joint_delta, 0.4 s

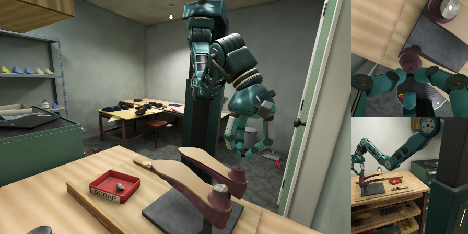R joints -26 41 80 29 -92 139, 545 281 206, 1 0 -100, -26 -97 0, 21, tips 0 -14 152, 14 8 152, -22 13 152. Torso joints 622. Base. Camera 949 278 373, -89 -40 -24, -42 91 5

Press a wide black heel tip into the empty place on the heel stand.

R501483476501537479485t500511495i483495491m518489491 B500500500
